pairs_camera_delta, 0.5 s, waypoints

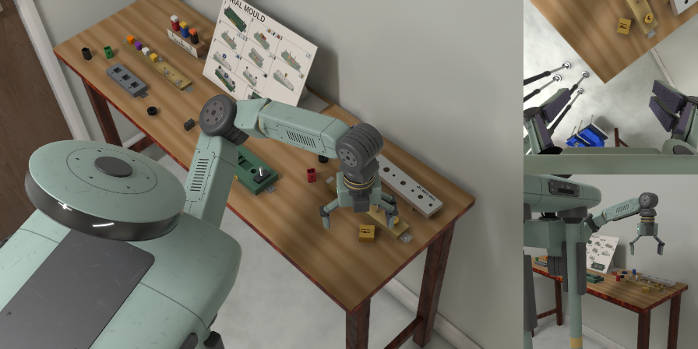R 206 103 1465, 10 63 77, 99 -9 -5, 120. Base. Camera 1437, -9 -64 -76

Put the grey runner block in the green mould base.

position x=+0 y=+0 z=+0 rotation rx=-0.1 ry=+0.0 rz=+0.0 grip=+1 | base forward=+33 left=+87 turn_left=-8.0
